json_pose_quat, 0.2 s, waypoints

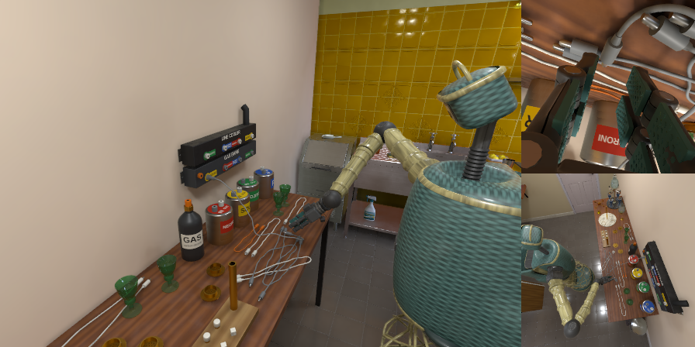R 645 -256 67, 70 22 -68, -30 95 -1, 30. Base. Camera 256 916 804, 42 -84 -35, -89 -45 1
{"arm": {"position": [0.645, -0.256, 0.067], "rotation": [0.397, -0.142, 0.905, 0.059], "gripper": 0.030}, "base": [0.000, 0.000, 0.000]}

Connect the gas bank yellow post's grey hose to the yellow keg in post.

{"arm": {"position": [0.647, -0.252, 0.063], "rotation": [0.406, -0.138, 0.901, 0.062]}}
